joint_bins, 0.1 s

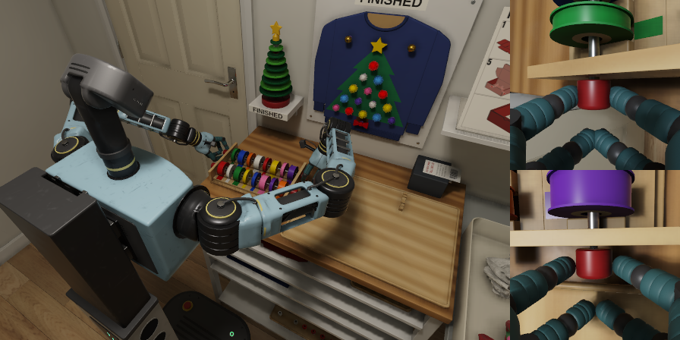R joints 82 41 -86 62 -77 88 -161, 560 -248 41, -14 27 -95, 99 4 -13, 25, tips 18 -21 130, 19 20 130, -19 8 128, -19 -8 128. L joints 100 53 -121 116 -136 35 -96, 542 129 38, 60 -35 -72, -78 -3 -63, 17, tips 19 16 129, 19 -17 131, -19 -5 130, -19 5 130. Torso joints 637. Base. Camera -219 -510 802, 63 40 -66, 51 -86 -4

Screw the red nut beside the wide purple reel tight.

124 145 129 157 115 103 135 64 128 128 128 128 128 128 128 128 128 128 128 128 124 122 137 109 184 142 88 4 128 128 128 128 128 128 128 128 128 128 128 128 129 128 128 128
